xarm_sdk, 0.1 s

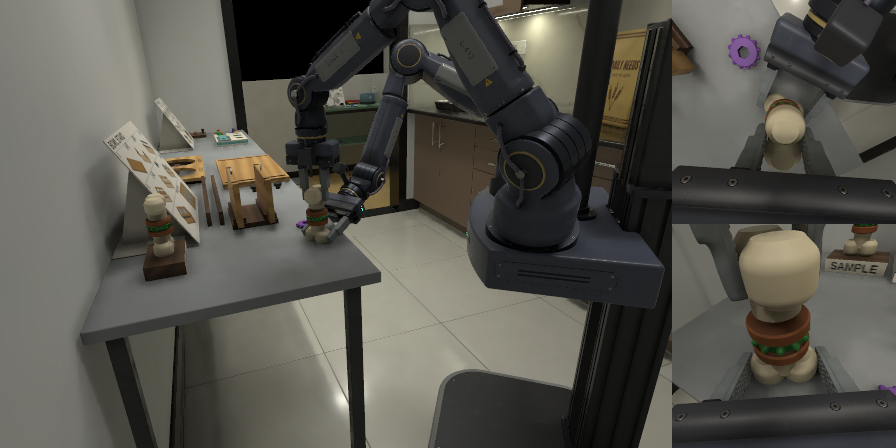R 511 121 839, 31 86 -41, 94 -34 0, 69. L 511 122 935, 0 0 -100, -100 -1 0, 36. Base. Camera 138 950 1206, 34 -87 -36, -94 -35 -5
right.set_servo_cartesian([510.5, 121.0, 839.2, -179.7, -65.9, 70.2])
right.set_gripper_position(530)
left.set_servo_cartesian([511.2, 122.1, 935.0, -180.0, -0.1, -89.1])
left.set_gripper_position(279)
base.move(0.0, 0.0, 0.0)

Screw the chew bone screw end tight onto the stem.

right.set_servo_cartesian([510.5, 120.9, 839.4, -179.9, -65.9, 70.3])
right.set_gripper_position(455)
left.set_servo_cartesian([511.2, 122.5, 934.4, -180.0, -0.1, -114.8])
left.set_gripper_position(2)
base.move(0.1, 0.0, 0.0)
